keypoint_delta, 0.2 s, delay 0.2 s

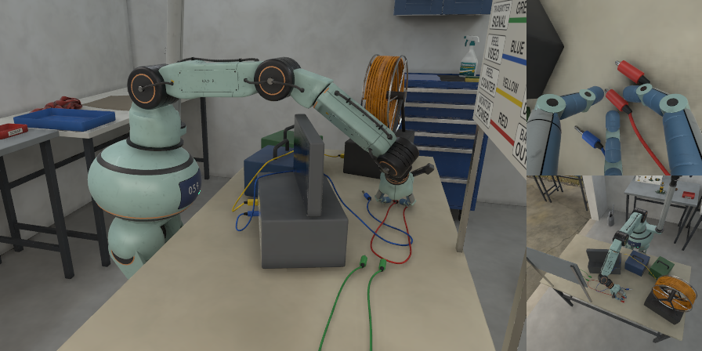R 381 474 1121, 25 69 67, -23 72 -65, 27, tips 0 -23 147, 19 9 146, -19 9 146. Base. Camera 493, 0 34 94, 100 0 0

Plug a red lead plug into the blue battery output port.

R500504501497506494501494506t500506500i496499501m504501501 B500500500
